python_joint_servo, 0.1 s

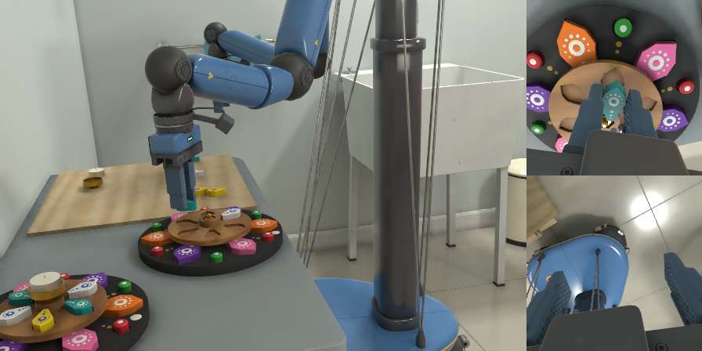R joints 20 -7 120 0 -114 -10, 362 -318 879, 0 0 -100, -17 -99 0, 94. L joints 48 20 86 0 -107 -69, 397 568 880, -1 0 -100, -36 -93 0, 24. Torso joints 710. Base. Camera 267 1516 1207, -1 -95 -30, -100 3 -6
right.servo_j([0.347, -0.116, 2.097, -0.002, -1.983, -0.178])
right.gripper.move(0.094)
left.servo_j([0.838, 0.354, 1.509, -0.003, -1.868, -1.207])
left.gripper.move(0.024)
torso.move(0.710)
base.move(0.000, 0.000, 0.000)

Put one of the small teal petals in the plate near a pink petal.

left.servo_j([0.838, 0.354, 1.505, -0.003, -1.865, -1.206])
left.gripper.move(0.015)
